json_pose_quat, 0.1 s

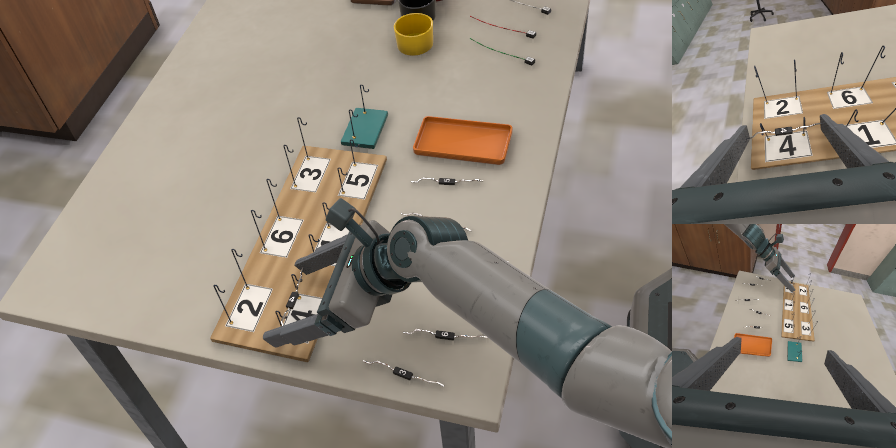R 654 -132 1100, 15 74 -65, 99 -12 9, 128. L 763 407 849, 77 -5 -64, -6 -100 0, 108. Camera 416 936 1697, 29 -59 -75, -95 -26 -16
{"right": {"position": [0.654, -0.132, 1.100], "rotation": [0.245, -0.668, -0.615, -0.339], "gripper": 0.128}, "left": {"position": [0.763, 0.407, 0.849], "rotation": [0.015, 0.904, -0.027, 0.426], "gripper": 0.108}}

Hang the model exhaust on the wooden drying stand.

{"right": {"position": [0.654, -0.133, 1.100], "rotation": [0.245, -0.668, -0.615, -0.340]}, "left": {"rotation": [0.011, 0.904, -0.028, 0.426], "gripper": 0.128}}
